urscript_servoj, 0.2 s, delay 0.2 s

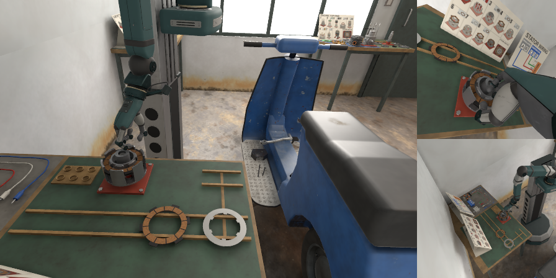R joints 100 62 117 -35 10, -4 -466 95, 11 -1 -99, -32 -95 -3, 15, tips 17 26 106, 17 69 108, 6 43 73. Torso joints 830. Base. Camera 310 -981 499, -14 82 -55, 98 19 3
servoj([1.7527, 1.0860, 2.0485, -0.6194, 0.1797])
rq_move(214)
set_thumb([0.017, 0.026, 0.106])
set_index([0.017, 0.069, 0.108])
set_middle([0.006, 0.043, 0.073])
set_torso([0.830])
set_base([0.000, 0.000, 0.0000])

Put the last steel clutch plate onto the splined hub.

servoj([1.7524, 1.0352, 2.0800, -0.6001, 0.1800])
rq_move(215)
set_index([0.017, 0.068, 0.108])
set_middle([0.006, 0.043, 0.074])
set_base([0.000, 0.000, 0.0003])
